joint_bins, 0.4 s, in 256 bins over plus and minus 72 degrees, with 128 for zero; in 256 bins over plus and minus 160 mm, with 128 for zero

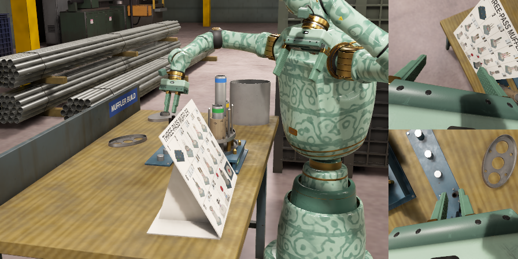R joints 114 63 -113 105 -103 62 -19, 552 -290 138, 30 28 -91, 67 -74 0, 24. L joints 103 83 -49 118 -147 137 -4, 442 449 388, 50 16 -85, 30 -95 0, 110. Torso joints 249. Base. Camera 1129 1540 602, -33 -90 -28, -94 35 -1

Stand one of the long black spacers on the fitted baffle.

121 127 127 126 126 120 131 56 128 128 128 128 128 128 128 255 128 128 128 128
